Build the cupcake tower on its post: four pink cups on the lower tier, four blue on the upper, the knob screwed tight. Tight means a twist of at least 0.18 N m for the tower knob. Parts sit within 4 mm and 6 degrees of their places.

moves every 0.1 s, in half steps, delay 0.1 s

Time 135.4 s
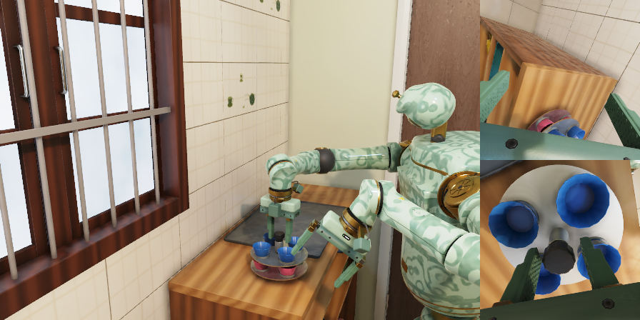C513 R530627523499600500592501461046e573579582 L543613454446582516421443523110e609582384

R502498499500396500500
R500498500500396500500e500488500
R500498500500396500500
R502500499500394500500
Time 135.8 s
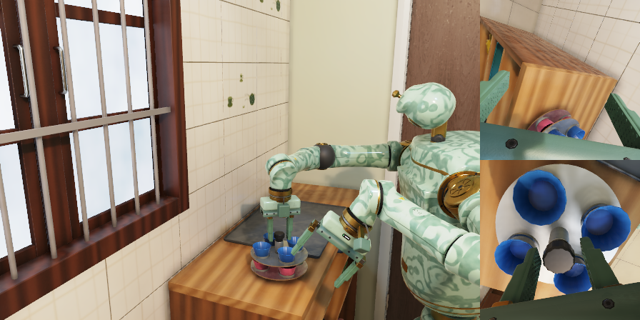C513 R530627523499600500590501544046e573576582 L543613454446582516421443523110e610582384

R501500502502394499500
R501498502502396499500
R502498499500396500500
R500498500500396500500
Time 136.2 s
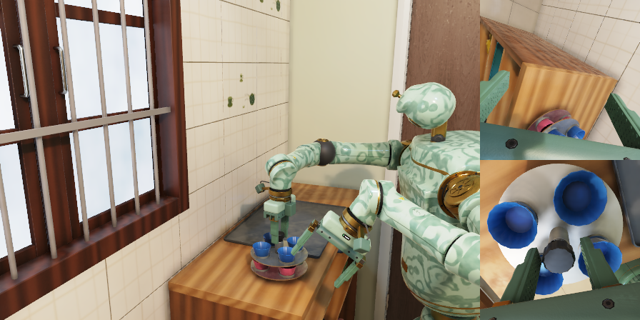C513 R530627523499600500543500590046e573572582 L543613454446582516421443523110e609582384

R501498502500396500500
R500498500499396498500
R500500500499394498500
R502500499500394500500
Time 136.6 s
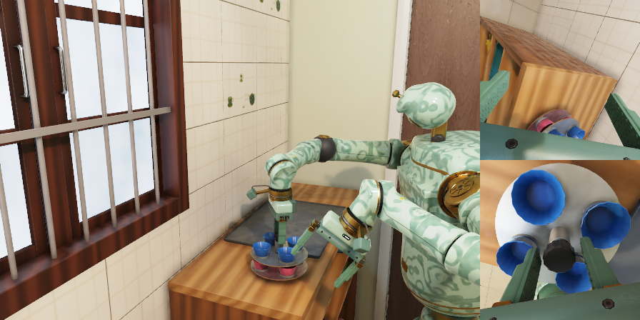C513 R530627523500600500459500591046e574569581 L543613454446582516421443523110e609582384

R502498499500396500500e501494502
R501498502500396500500
R501500502500396500500
R500498500500396500500
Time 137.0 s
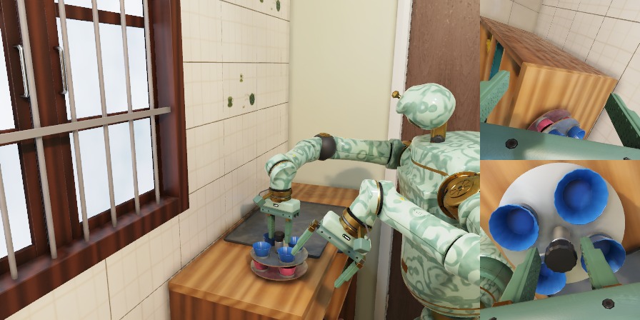C513 R530627523499600500412499547046e574567582 L543613454446582516421443523110e609582384

R502498499500402500500
R502498499500438500500
R501500502500476500475
hold
